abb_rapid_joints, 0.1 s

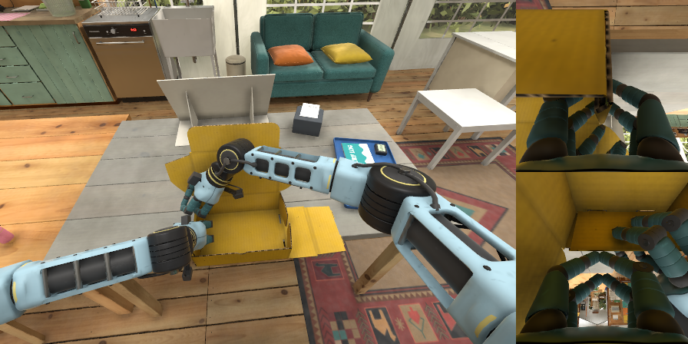R joints 73 9 -87 70 -84 53 52, 504 137 887, -1 62 -79, -100 -1 0, 0, tips 18 -9 128, 19 3 127, -19 7 128, -19 -5 128. L joints 51 47 -84 123 -162 77 171, 465 127 832, 61 -1 -79, 2 100 0, 7, tips 19 12 128, 19 -11 128, -19 -11 130, -19 13 129. Torso joints 690. Base. Head -6 46. Camera 134 -7 1391, 69 -7 -72, -10 -99 0
T_ROB_R: MoveAbsJ [72.7,8.8,-86.6,69.6,-83.8,52.6,51.8], vmax, fine, tool0;
T_ROB_R: g_MoveTo 0.0;
T_ROB_R: Set_thumb [18.4,-8.9,128.1];
T_ROB_R: Set_index [18.6,2.8,127.0];
T_ROB_R: Set_middle [-18.6,6.5,127.7];
T_ROB_R: Set_ring [-18.6,-5.1,127.8];
T_ROB_L: MoveAbsJ [51.2,46.9,-84.4,122.9,-161.8,77.0,171.1], vmax, fine, tool0;
T_ROB_L: g_MoveTo 7.0;
T_ROB_L: Set_thumb [18.8,12.3,128.1];
T_ROB_L: Set_index [18.6,-10.9,128.2];
T_ROB_L: Set_middle [-18.6,-10.6,129.7];
T_ROB_L: Set_ring [-18.6,12.8,128.6];
Set_torso [689.8];
Set_base [0.0,0.0,0.0];
Set_head [-5.8,45.9];

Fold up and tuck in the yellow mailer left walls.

T_ROB_R: MoveAbsJ [71.8,8.3,-86.9,68.2,-83.9,52.0,50.7], vmax, fine, tool0;
T_ROB_R: g_MoveTo 5.1;
T_ROB_R: Set_thumb [18.6,-13.5,130.1];
T_ROB_R: Set_index [18.6,8.0,129.0];
T_ROB_R: Set_middle [-18.6,11.0,129.7];
T_ROB_R: Set_ring [-18.6,-9.5,129.7];
T_ROB_L: MoveAbsJ [51.2,46.8,-84.4,122.6,-161.7,76.8,171.0], vmax, fine, tool0;
T_ROB_L: g_MoveTo 3.7;
T_ROB_L: Set_thumb [18.8,10.8,127.7];
T_ROB_L: Set_index [18.6,-8.8,127.3];
T_ROB_L: Set_middle [-18.6,-9.3,128.7];
T_ROB_L: Set_ring [-18.6,11.2,128.2];
Set_base [-0.1,0.0,0.0];
